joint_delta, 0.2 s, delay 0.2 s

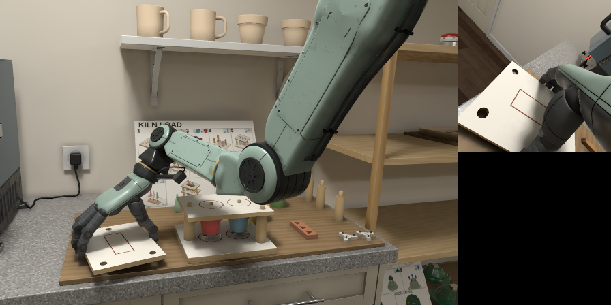R joints 38 23 72 37 -89 -81, 584 -228 35, 2 0 -100, 72 70 1, 115, tips 19 -26 139, 28 139 140, 6 139 142, -16 139 136. Torso joints 825. Base. Camera 176 490 426, 21 -96 -20, -97 -22 4

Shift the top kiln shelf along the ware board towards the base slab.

R500500490500509493500t499505501i500497501m500497500r500499500 B500500500
